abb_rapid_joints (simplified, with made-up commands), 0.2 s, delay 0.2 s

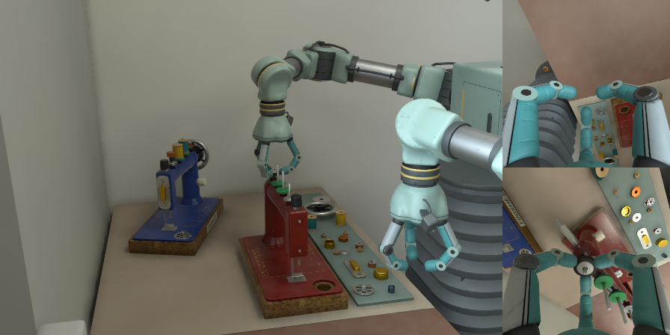R joints 103 30 -98 92 -113 107 90, 530 -146 201, 0 0 -100, -44 90 0, 27, tips 0 -23 131, 18 11 131, -19 10 131. L joints 91 67 -84 132 -124 117 44, 359 302 167, 0 0 -100, 95 30 0, 33, tips 0 24 133, 21 -12 132, -21 -12 132. Torso joints 346. Base. Camera 711 1112 600, -10 -95 -29, -99 11 -3
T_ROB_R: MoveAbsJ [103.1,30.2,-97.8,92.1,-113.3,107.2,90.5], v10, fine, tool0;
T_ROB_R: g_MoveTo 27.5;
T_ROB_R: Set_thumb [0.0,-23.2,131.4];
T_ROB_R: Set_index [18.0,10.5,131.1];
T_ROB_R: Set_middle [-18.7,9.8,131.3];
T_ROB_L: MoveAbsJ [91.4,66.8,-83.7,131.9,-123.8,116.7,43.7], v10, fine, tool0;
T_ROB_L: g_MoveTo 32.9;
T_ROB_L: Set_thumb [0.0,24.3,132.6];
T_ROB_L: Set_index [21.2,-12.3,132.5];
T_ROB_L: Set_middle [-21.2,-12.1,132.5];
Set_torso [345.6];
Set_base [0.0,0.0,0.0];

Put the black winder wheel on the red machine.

T_ROB_R: MoveAbsJ [102.5,30.4,-97.8,92.4,-113.6,106.8,90.8], v20, fine, tool0;
T_ROB_R: g_MoveTo 12.8;
T_ROB_R: Set_thumb [0.0,-15.3,127.6];
T_ROB_R: Set_index [7.6,4.1,124.7];
T_ROB_R: Set_middle [-8.3,3.2,125.2];
T_ROB_L: g_MoveTo 33.2;
T_ROB_L: Set_thumb [0.0,24.4,132.7];
T_ROB_L: Set_index [21.4,-12.6,132.6];
T_ROB_L: Set_middle [-21.7,-12.6,132.6];
Set_base [0.1,0.0,0.0];
